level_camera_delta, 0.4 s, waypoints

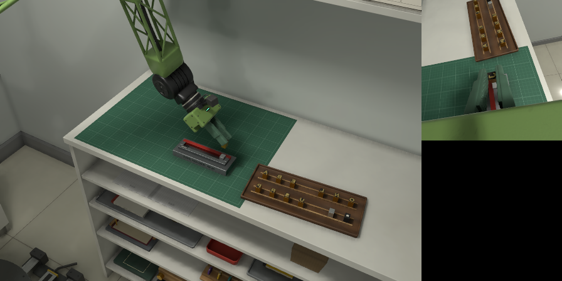R 59 818 938, 66 65 -38, -46 -5 -89, 16. Base. Camera 924, 1 65 76, 100 -1 0

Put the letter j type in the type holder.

R480522512501504490484 B500500500
